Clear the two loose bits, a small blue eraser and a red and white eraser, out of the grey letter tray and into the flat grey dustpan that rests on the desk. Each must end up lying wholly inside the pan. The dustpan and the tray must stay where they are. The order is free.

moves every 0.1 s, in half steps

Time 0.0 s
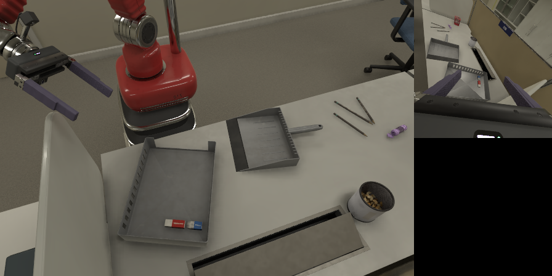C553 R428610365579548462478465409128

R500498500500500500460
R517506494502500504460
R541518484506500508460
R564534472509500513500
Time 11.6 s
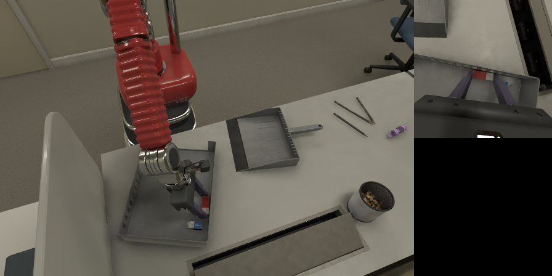C553 R491695337534594500498500400061

R493432504
R496398509500502500500
R505394522500504500500
R527412549500506500500
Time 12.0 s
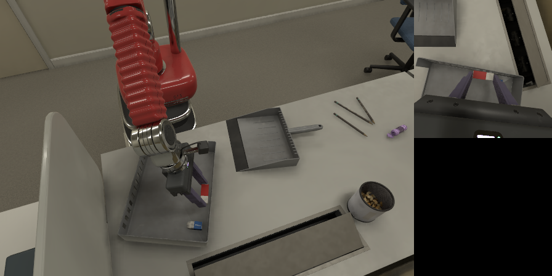C553 R491676340534594498495499400061

R550446576500508500500
R564478591501510502500
R569496595503510501500
R571508596502510499500
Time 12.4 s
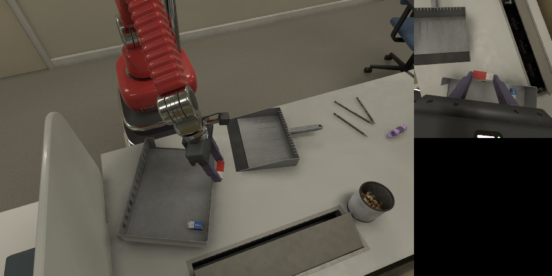C553 R504673358533594496488500401061

R572508598501508497500
R572506598500508500500
R571506596502510499500
R571508596502510499500
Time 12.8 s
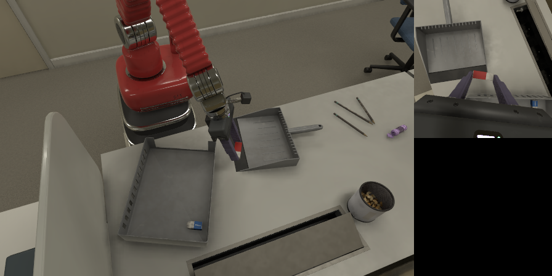C553 R519675378533594494481500402061

R570508597502508499500
R570508597500508500500
R571512596502510499500
R569528593502510499500
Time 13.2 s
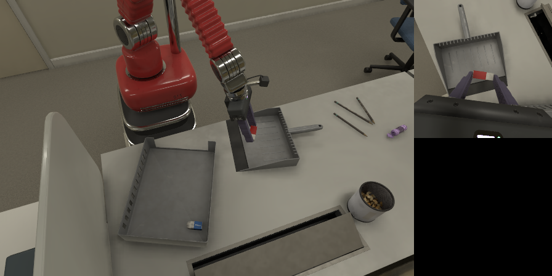C553 R533678398532594491475500403061

R561546585502510499500
R549562569499508498500
R536568549499506498500
R522560529502504499500
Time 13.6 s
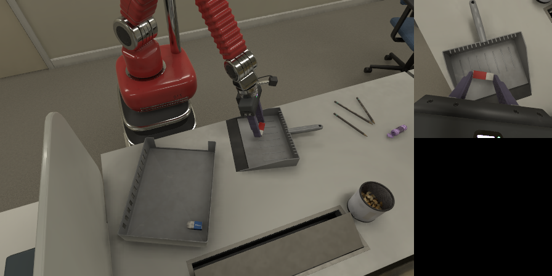C553 R543691410532594489469499405061

R510542515
R503520505
R501508502
hold
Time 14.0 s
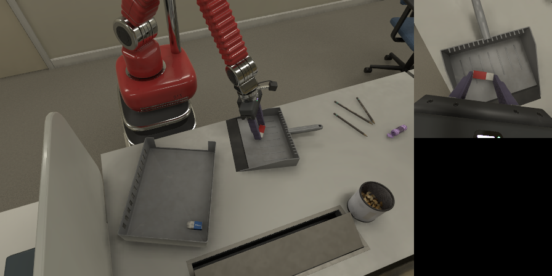C553 R543695412532594490469500405061

hold
hold
R500498500500500500524
hold
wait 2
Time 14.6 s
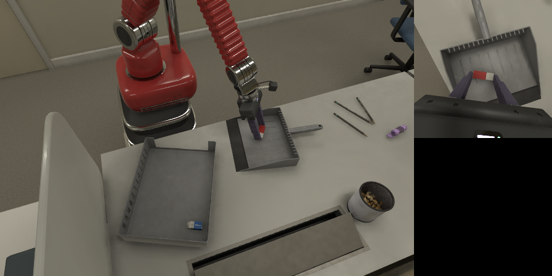C553 R543696411532594490469500405062

hold
hold
hold
hold
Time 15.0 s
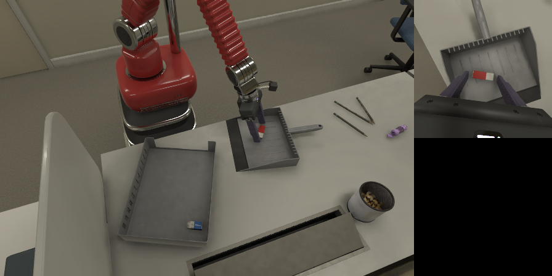C553 R543696411532594490469500405085

hold
hold
R494468492499500498461
R485438479497498499500
R469418457498496501500
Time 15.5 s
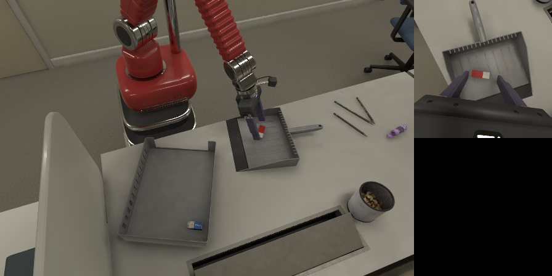C553 R541688409532594489470499405083

R454424436498496501500
R443440419500494500500
R436460409500494500500
R431476405498494501500
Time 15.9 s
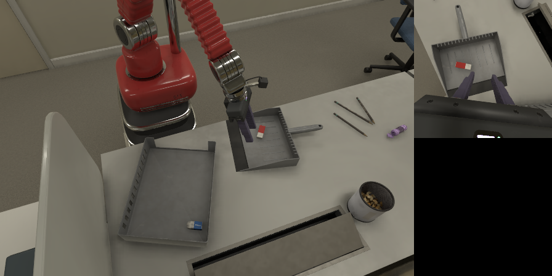C553 R530677392533594491474500404047

R430486403498494501500
R430492401498494501500
R429492399496494500500
R430492401496494500500
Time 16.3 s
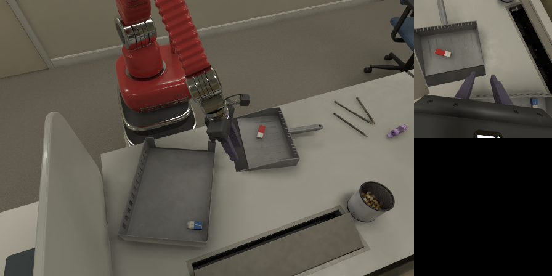C553 R515675372534594491478498402046

R430490403
R430492403498496501500
R430490403498494501500
R430492403498494501500
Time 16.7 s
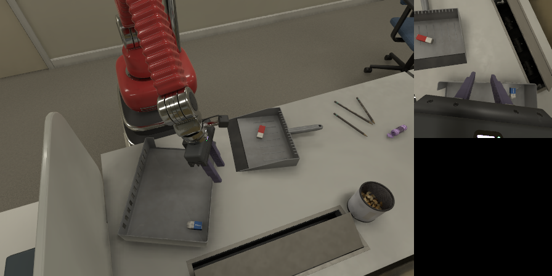C553 R501674351535593492482498402046

R430492401496494502500
R430496401496494500500
R433504404497494499500
R444524412497494499500
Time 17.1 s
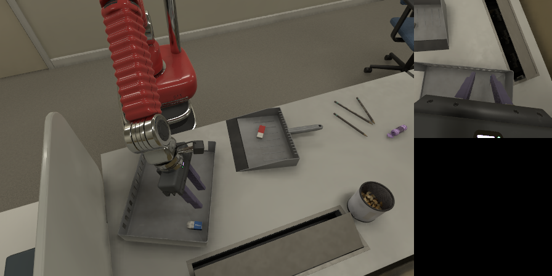C553 R487674331535593492487497401046

R457540423
R475544447498496501500
R490538471
R500524491
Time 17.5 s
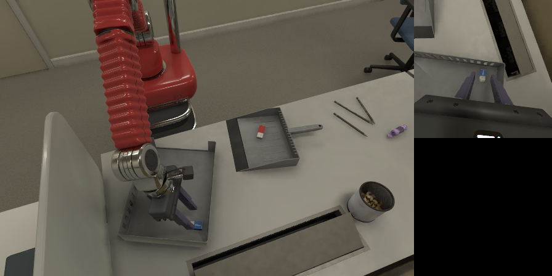C553 R483683322535593493490496401046

R499512498
R500502500
hold
hold
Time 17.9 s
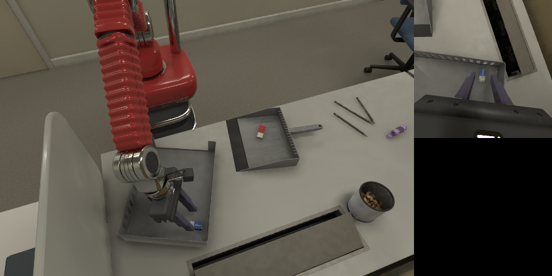C553 R483684322535593492489496401046

R504524500500498500500
R508548498
R508554498500498500500
R505536497497498499500
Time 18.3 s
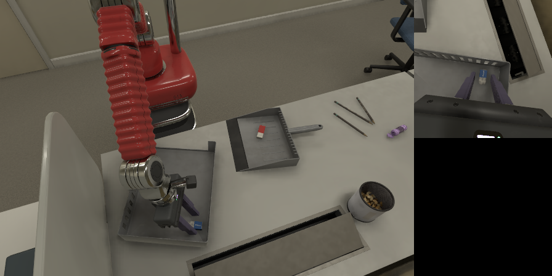C553 R484693321535593493491496401046

R504522498
R503510501
hold
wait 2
R500498500500500500460
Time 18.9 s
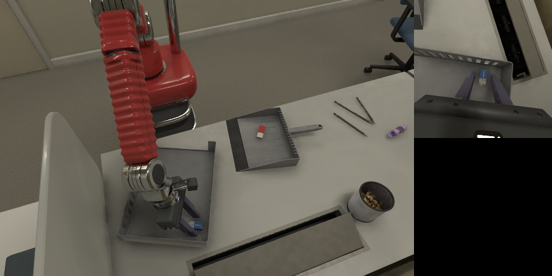C553 R484695321536593492491495401046

R500498500500500500460
R500498500500500500460
R500496500500500500460
R500496500500500500464
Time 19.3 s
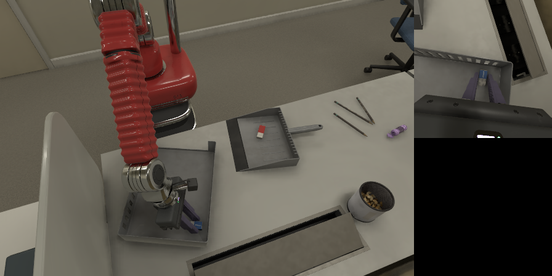C553 R485695321536593492491495401022

hold
hold
hold
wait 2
R497468499500502500500
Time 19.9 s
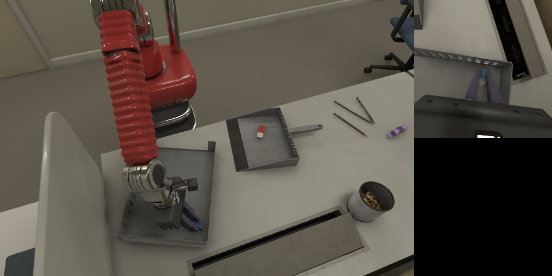C553 R485695321536593492491495401019

R496436497500504500500
R497404499500504500500
R504394507503506501500
R523398527503510501500
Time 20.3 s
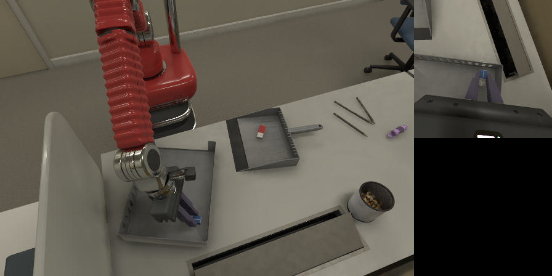C553 R484679321535593491488495401019

R542416548503510501500
R561446568502510499500
R572474580502510499500
R576496587502510499500
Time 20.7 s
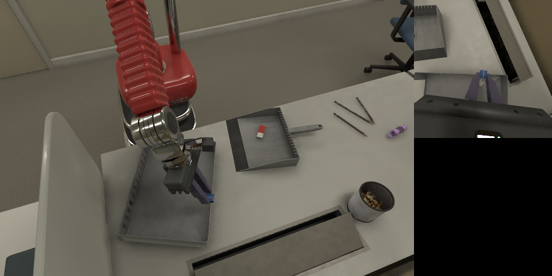C553 R496667333534593489480496402019

R576504587502510499500
R575506585504510498500
R577506584504510500500
R577506586503510501500
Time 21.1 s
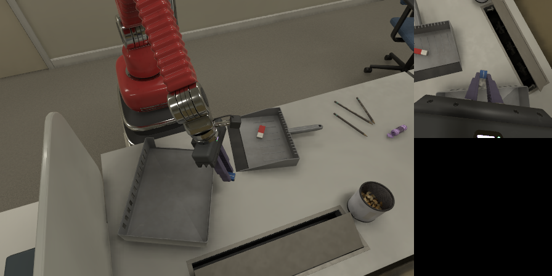C553 R511669351534593488473498404019

R577508586502510499500
R576508587502508499500
R575508585502508499500
R575518585502510499500
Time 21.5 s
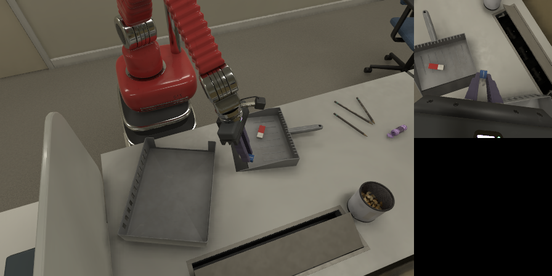C553 R527671368532594487466498406019

R572530580502510499500
R564552573502510499500
R554568562504508498500
R540578547504508498500
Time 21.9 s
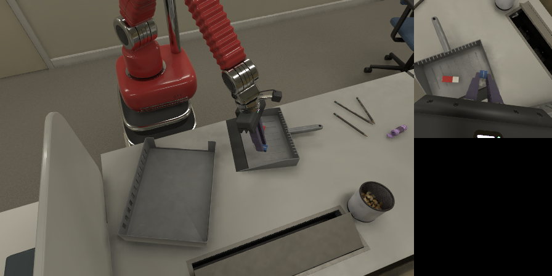C553 R540681383531594485460499409019

R527574531502506499500
R515558517
R506538508499502498500
R502518504
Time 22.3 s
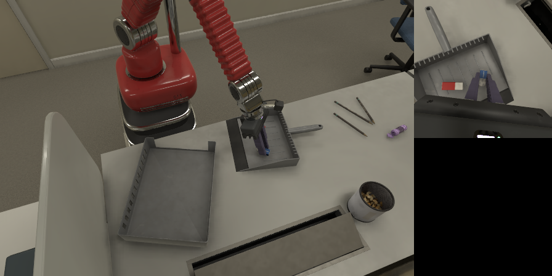C553 R544694387531594485457500410019

R501506502
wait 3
R500498500500500500527
hold
hold
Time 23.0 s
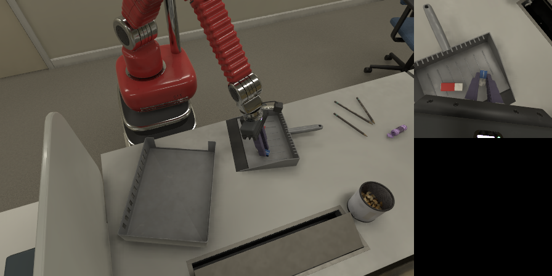C553 R544695388532594485457500410019

hold
hold
hold
hold
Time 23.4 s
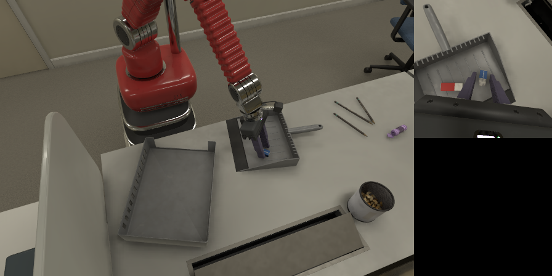C553 R544695388532594485457500410044

hold
hold
hold
R496466505500500500540
R490432507500500500540
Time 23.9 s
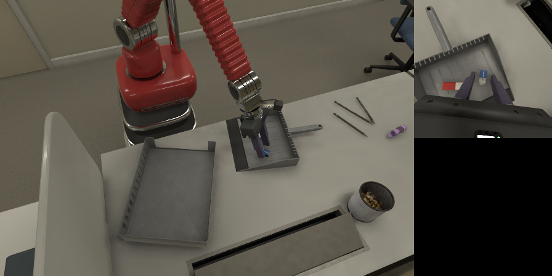C553 R544691388532594485457500410046

R484400508500500500540
R481390507501500502540
R482388509501500502540
R484402508501500502540
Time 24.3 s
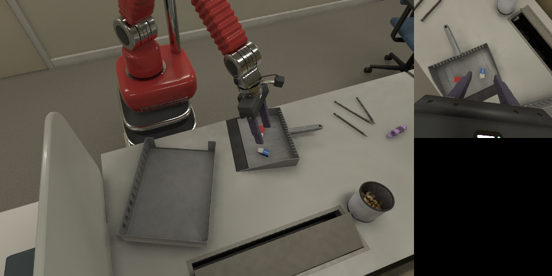C553 R540670390531594485457500410070

R489434505500500500540
R495464503500500500540
R496486502500500500540
R498494501500500500535
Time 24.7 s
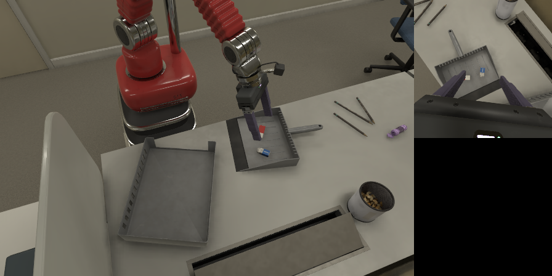C553 R539663390532594485456500410106

hold
hold
hold
hold
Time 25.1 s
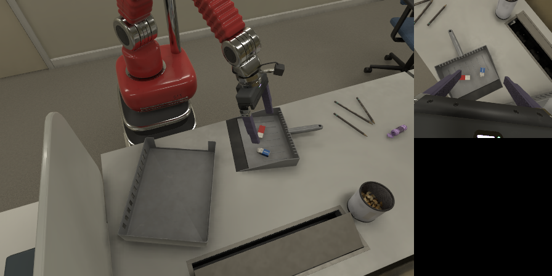C553 R539663390532594485456500410128

hold
hold
hold
hold
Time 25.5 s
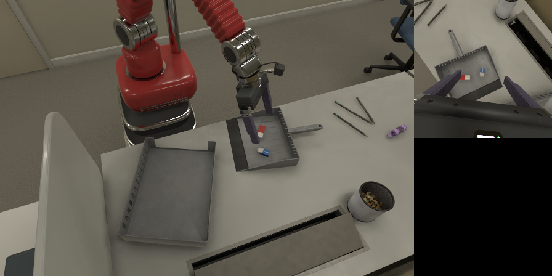C553 R539663390532594485456500410128

hold
hold
hold
hold
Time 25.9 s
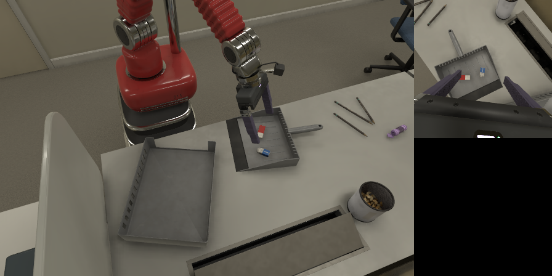C553 R539663390532594485456500410128

done
